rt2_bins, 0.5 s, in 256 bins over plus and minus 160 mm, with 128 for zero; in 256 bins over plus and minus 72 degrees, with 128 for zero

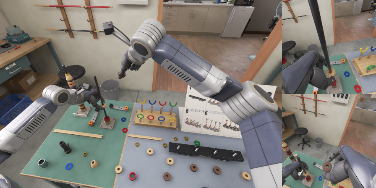R 550 148 374, 0 47 -88, 100 0 0, 16, tips 15 24 125, 15 67 125, 7 44 67, -10 41 60, -21 40 54. L 549 275 164, 8 -46 -88, -99 -17 0, 15, tips 14 -26 124, 15 -67 125, 7 -45 63, -10 -43 56, -22 -42 51. Base. Head 8 42. Camera 117 13 660, 74 10 -67, 13 -99 0

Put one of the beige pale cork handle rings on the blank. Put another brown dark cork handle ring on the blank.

0 128 128 128 128 128 128 252 128 128 128 128 128 128 128 128 128 128 128 128 128 128 128 128 128 57 128 128 128 254 128 128 128 128 128 128 128 128 128 128 128 128 128 128 128 128 128 128 128 128
